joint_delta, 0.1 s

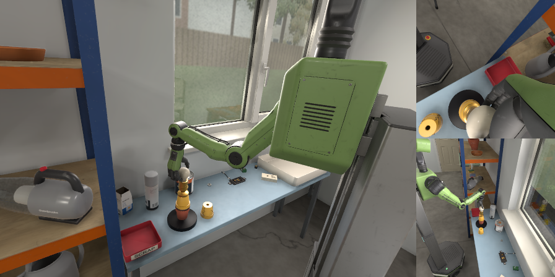R joints 30 -3 74 -105 -85, 530 -164 293, -4 -56 -83, 5 83 -56, 54, tips 15 12 125, 21 80 126, 4 80 125, -13 78 122. Torso joints 937. Base. Camera 55 555 812, 42 -83 -36, -88 -47 7

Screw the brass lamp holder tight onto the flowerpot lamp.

R519507467518677484t501509499i500496499m500498499r500498500
